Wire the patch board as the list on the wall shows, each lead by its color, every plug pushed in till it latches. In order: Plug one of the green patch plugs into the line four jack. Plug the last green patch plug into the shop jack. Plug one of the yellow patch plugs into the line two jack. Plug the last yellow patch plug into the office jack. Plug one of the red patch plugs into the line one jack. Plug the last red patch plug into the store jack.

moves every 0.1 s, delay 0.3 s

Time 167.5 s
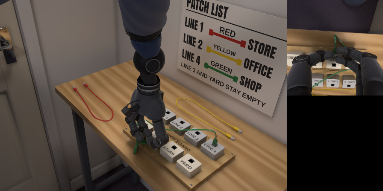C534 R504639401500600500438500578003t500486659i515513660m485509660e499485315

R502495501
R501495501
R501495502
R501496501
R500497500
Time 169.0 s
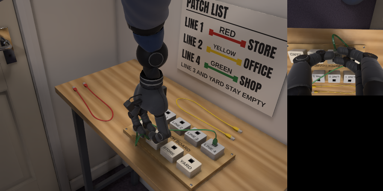C534 R506637402500600500443500582001t500487657i515514660m485507658e499485315

hold
R500501500
hold
hold
hold
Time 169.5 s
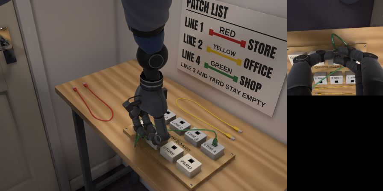C534 R506637402500600500447500585002t500486658i515514659m485507658e499486315

hold
hold
R499499500500501499500
hold
hold
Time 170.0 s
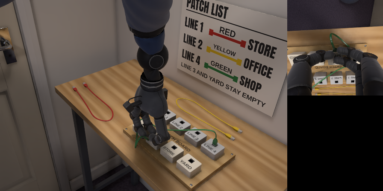C534 R506638402500600500447500585001t500486659i515513659m485507658e499486315

hold
hold
R500498501
hold
R500498501
R501498501
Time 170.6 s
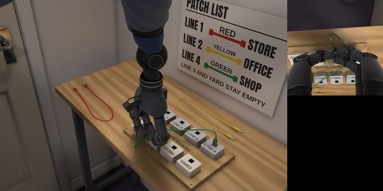C534 R506637402500600500448500585001t500486659i515513660m485507658e499486315

hold
R500498500
hold
hold
hold
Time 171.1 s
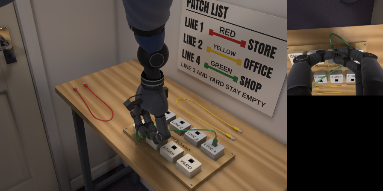C534 R507637403500600500448500585001t500486659i515513660m485507658e499486315

hold
hold
R499496499t500507496i500491496m500499500
R500493500500500501500t500512493i500488494m500496498
R502493502497500504500t500514491i500486493m500494497
R505494504494500506500t500514491m500494497
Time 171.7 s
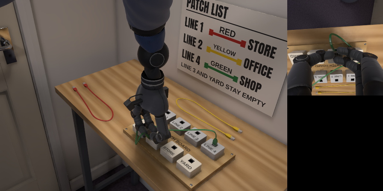C534 R507637403500600500448500585001t500486659i515513660m485507658e499486315

R507496506492500508500t500514491i500484492
R507498505491500509500m500497499
R506498504490500509500
R505498504490500509500e512520532
R505499504491500508500e511520530
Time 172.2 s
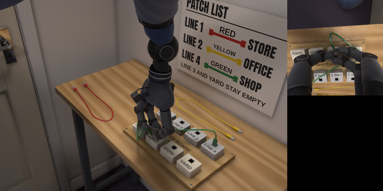C534 R510635405488599489447503585000t500488659i515514660m485501656e502489324

R505499503492500507500e507513532
R505499503493501507500e504507535
R505500503493501507500e502505538
R505501503493500506500e501505541
R504501503494500505500e498502539
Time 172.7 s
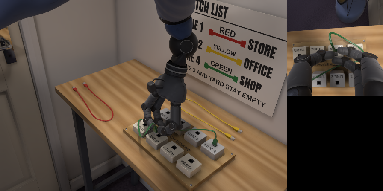C534 R513635407474593475447508584000t500488659i515514660m485501656e506496340

R503500503496500504500e495496535
R501499501498500502500
hold
hold
Rt500515490i500483491
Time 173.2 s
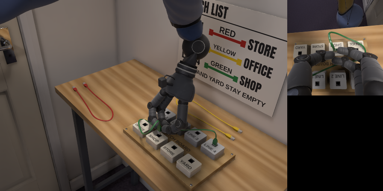C534 R515636409465587465446512583000t500488659i515514660m485501656e505494356

hold
hold
R499500499e499500506
R498501499501501499500e498498507
R497501499e498497504
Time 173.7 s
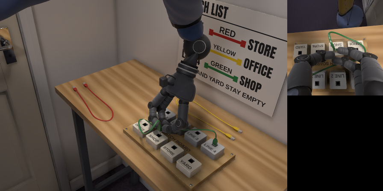C534 R515636409465587465446511583000t500488660i515514661m485501656e505494356

R498500498501502498500e499498502
R498501498
R498501499501501499500
R498500499
hold
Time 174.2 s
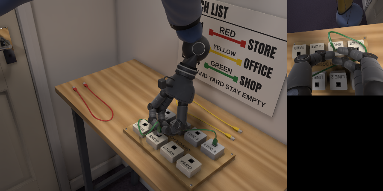C534 R515637409466588467448512585000t500488660i515514661m485501656e504492356

hold
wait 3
R500499499
hold
R499499499
hold
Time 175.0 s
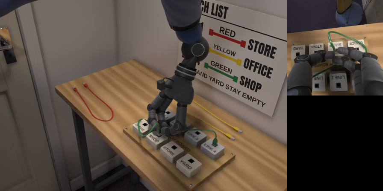C534 R515638409466588468448511585000t500488660i515514661m485501656e504492355

R498499498
hold
hold
hold
hold
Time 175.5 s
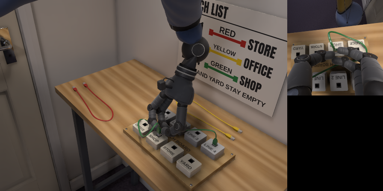C534 R515638409466588468448511585000t500488660i515514661m485501656e504492355

R499499499
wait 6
R498499499
hold
hold
R498498499
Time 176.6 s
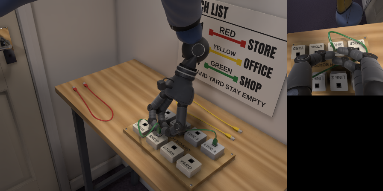C534 R515638408466588468448511585000t500488660i515514661m485501656e504492355

hold
R498499499
hold
hold
hold
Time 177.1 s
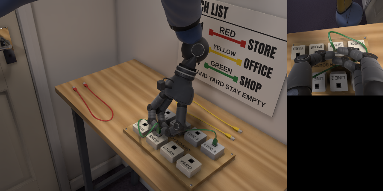C534 R515638408466588468448511585000t500488660i515514661m485501656e504492355

R499499499
hold
hold
hold
hold
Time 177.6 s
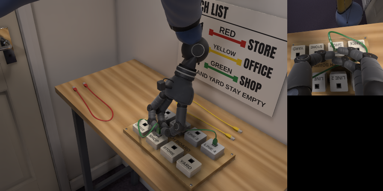C534 R515638408466588468448511585000t500488660i515514661m485501656e504493355

R499499499
R499500500
R499501500
hold
R498500499
R498500499
R499500500
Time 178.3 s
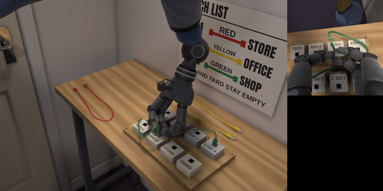C534 R515639409466588468448511585000t500488660i515514661m485501656e505493355

R499501500
hold
R498501499
R498502499
R499499499
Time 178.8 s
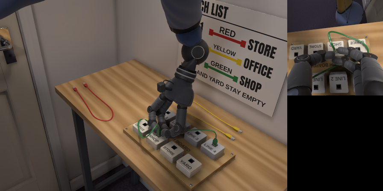C534 R515639409466588468448511585000t500488660i515514661m485501656e505494356

hold
hold
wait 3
R498498500
Rt500514491i500482490
R498497500
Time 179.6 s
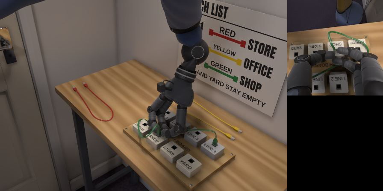C534 R515639409466588468448511585000t500488660i515514661m485501656e505494356

hold
hold
hold
R499498499
R499499499
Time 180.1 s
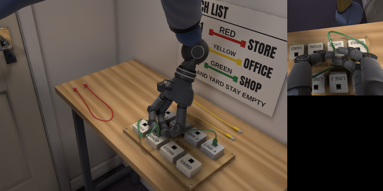C534 R515639409466588467448511585000t500488660i515514661m485501656e505493356

R499500499
R499501499
hold
R499502499
R499503499
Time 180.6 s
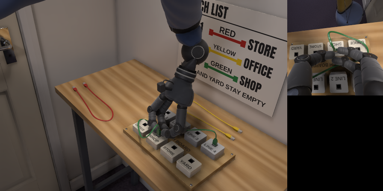C534 R515639409466588468448511585000t500488660i515514661m485501656e505494356

R499499499
hold
hold
hold
hold
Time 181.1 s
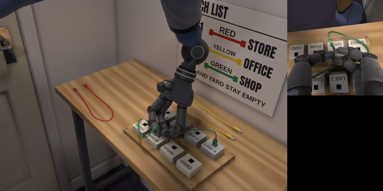C534 R515639409466588468448511585000t500488660i515514661m485501656e505494356

hold
R499498499
hold
R498497499
hold
hold
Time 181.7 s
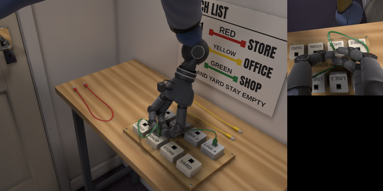C534 R515639409466588468448511585000t500488660i515514661m485501656e505494355

R499498499
hold
hold
hold
R499499499
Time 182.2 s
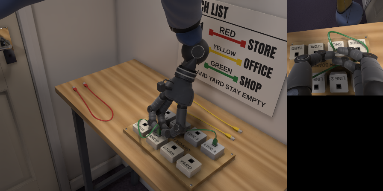C534 R515639408466588468448511585000t500488660i515514661m485501656e505493355

R499501499
R499502499
R499503499
hold
hold
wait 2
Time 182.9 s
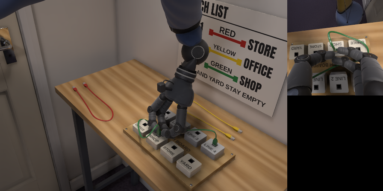C534 R515639408466588468448511585000t500488660i515514661m485501656e505494356

R499502499
hold
hold
hold
R499498499
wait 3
R498498499
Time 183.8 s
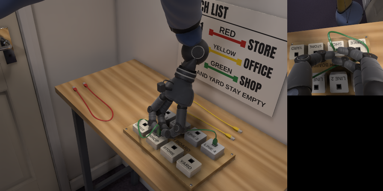C534 R515639409466588468448511585000t500488660i515514661m485501656e505494355

hold
R499498499
hold
Rt500510494i500487493m500498499
Rt500503498i500496498m500499499
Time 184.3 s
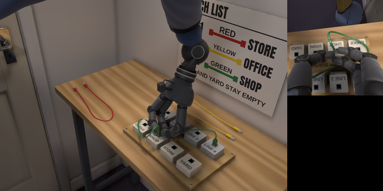C534 R515639408466588468448511585000t500488660i515514661m485501656e505494355

Rt500499500i500501500m500501500
Rt500497500i500503500m500503500
Rt500496500i500504500m500504500
Rt500495500i500505500m500506500
Rt500496499i500503500m500510502
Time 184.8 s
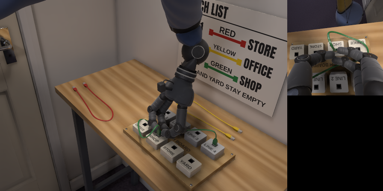C534 R515639408466588468448511585000t500487660i515515661m485502656e505494355

Rt500498499i500499500m500509503
Ri500497499m500507503
Rt500500499m500504502
hold
Rm500502501
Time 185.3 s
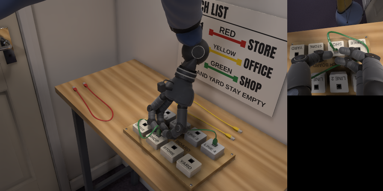C534 R515639408466588468448511585011t500482659i515518661m485513659e505494355

hold
R498499499
hold
R499498499
R499497499
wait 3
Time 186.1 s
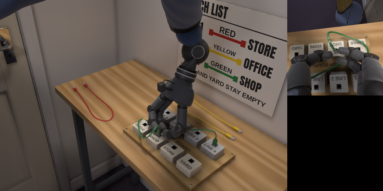C534 R515639408466588468448511585012t500482659i515516660m485516660e505494355

R499496499
R499495499
R498495499
R498496499
hold
hold
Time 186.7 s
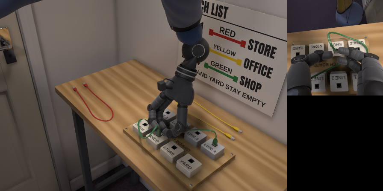C534 R515638408466588468448511585012t500482659i515516660m485516660e505493355

hold
Rt500505500i500495500m500495500
hold
Rt500505500i500495500m500495500
Rt500504500i500499500m500495500
Rt500499500m500498500
Rt500504497i500495497m500497498
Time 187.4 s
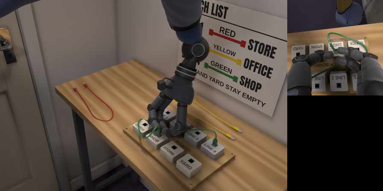C534 R515637408466588468448511585005t500486659i515513660m485512660e504493355

Rt500508494i500491495m500494496
Rt500513491i500488493m500491494
R499498499m500493496
Rt500513492i500485493m500495498
hold
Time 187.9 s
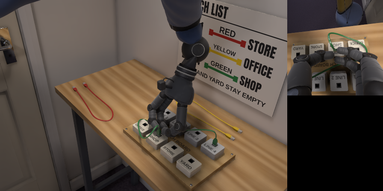C534 R515638408466588468448511585001t500487659i515514661m485506658e504493355

Ri500484492
Rt500513492i500483492m500497499
hold
hold
Ri500482491m500497498
R499500499
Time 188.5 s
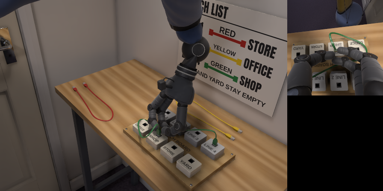C534 R515637408466588468448511585000t500488659i515515662m485501656e504493355

R499501499
R498501499
R498501499
R499501499
R499502499
hold
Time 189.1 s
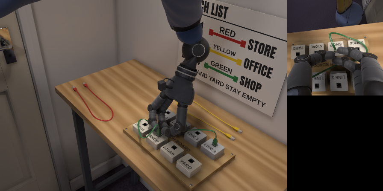C534 R515638409466588468448511585000t500488659i515515662m485501656e505493355

R499499499
hold
hold
hold
hold
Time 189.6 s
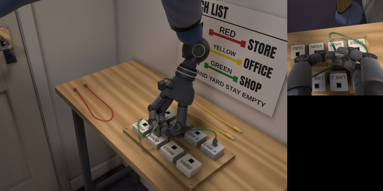C534 R515638409466588468448511585000t500488659i515515662m485501656e505493355

Rt500513492i500481490m500496498
R498499499
R498498499
hold
R498497499
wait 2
Rt500513492i500484491
Rt500506496i500491495m500498499
Rt500499500i500499500m500501500
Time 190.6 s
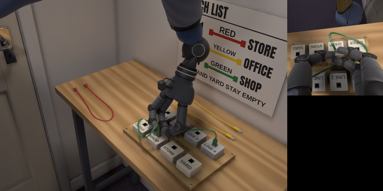C534 R515638409466588468448511585000t500488659i515515662m485501657e505493355

Rt500498500i500502500m500502500
Rt500497500i500503500m500503500
Rt500496500i500505500m500504500
Rt500493499i500507499m500513501
Ri500503498m500513502
Ri500500499m500511503
Ri500498499
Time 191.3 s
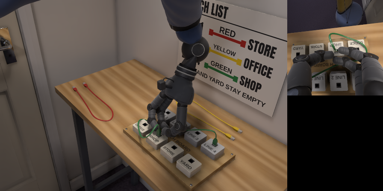C534 R515638409466588468448511585007t500483659i515519662m485507657e504493355

hold
Rm500502500
Rm500501500
R500498499501500500500
R501496500502500499500
R503495502504500496500
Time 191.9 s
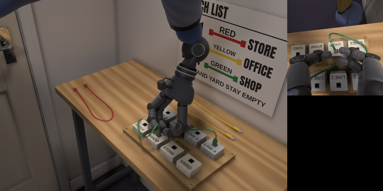C534 R515638409466588468448511585017t500480658i515519660m485518659e504493355

R504494504507500493500
R506491506510500490500e498492474
R507489507511500488500e491478477
R507484506509500490500e488475485
R507479504505500494500e490481493
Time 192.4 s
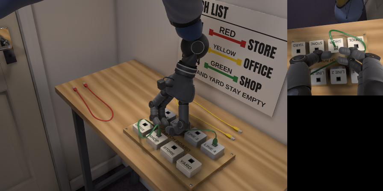C534 R518636411475594477449507586017t500480658i515519660m485518659e504490345

R510475503503503498500
R514471504502508499500
R519473504502515498500
R523479505503520496500
R525487505504523495500
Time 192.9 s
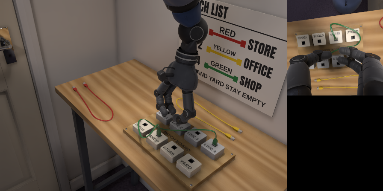C534 R524624414484598487455504589017t500480658i515519660m485518659e498480338

R526492506503524495500
R525495507502525494500
R524498507502524493500e507515493
R523499506502524493500e507515494
R522500505502525493500e508517497
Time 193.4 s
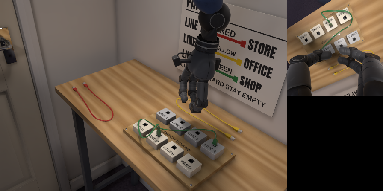C534 R540618418490600500502500600017t500480658i515519660m485518659e501485329

R521502505501525493500
R521504505500525493500
R521508505499524493500
R520512504499524493500
R517518502499524493500
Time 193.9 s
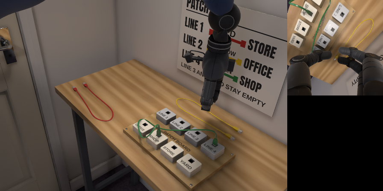C534 R552619421501600503544497590017t500480658i515519660m485518659e504492327

R513522500498524493500e509520518
R511526497497524494500
R511529494497523494500
R511528490498517495500
R510524488499509497500
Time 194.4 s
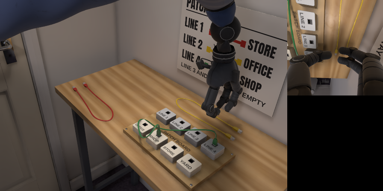C534 R562631422512599496579493561017t500480658i515519660m485518659e509502334

R508518488
R505513491500501499500
R502507494
hold
hold
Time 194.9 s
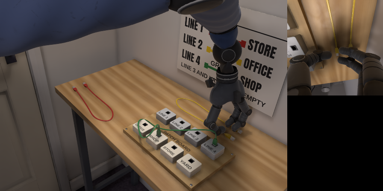C534 R568644417515598491588491546017t500480658i515519660m485518659e512511336

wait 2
R500499500500499500500
R501501500
R501501500
R502501500
R501500499
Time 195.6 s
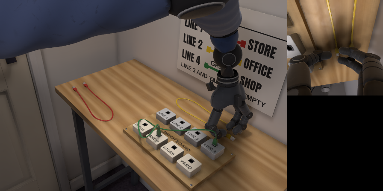C534 R569645417515598491588491547017t500480658i515519660m485518659e512512336

R500501498
R500501497
R500501497
R500501497
R500501497
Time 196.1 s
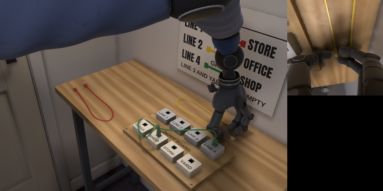C534 R570647417515598491588491547017t500480658i515519660m485518659e512513337

R500501498
R500501498
R500500497e501502506
R499500497e501502506
R498498499e502508502
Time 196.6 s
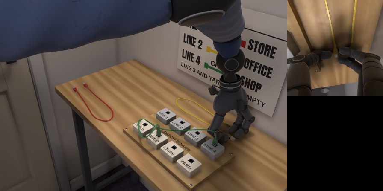C534 R571649416515598491588491547017t500480658i515519660m485518659e512514336

hold
hold
hold
hold
hold
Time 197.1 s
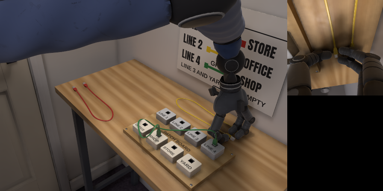C534 R571649416515598491588491547016t500480658i515519660m485518659e512515336

R498498499t500505500i500495500m500496500
hold
R498499500i500495500m500496500
Rt500504500i500495500m500496500
Ri500496500m500496500
Rt500498500i500499500m500500501
R498498498t500501498i500499499m500499499
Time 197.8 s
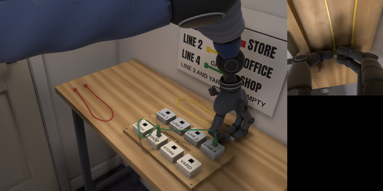C534 R571649416515598491588491547007t500484658i515514660m485514660e513515336

Rt500504497i500497498m500497498
R499498499t500502499i500499500m500499499
Rt500503499i500498499m500498499
R499497499t500504499i500497499
Rt500504498m500497499
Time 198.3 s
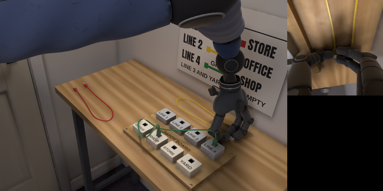C534 R571649416515598491588491547006t500485658i515512659m485513660e513515336

R498496499t500505498i500496499
R498496499i500495498m500496499
R499495499t500505497
R499495499t500506497i500494497m500496498
R498494499
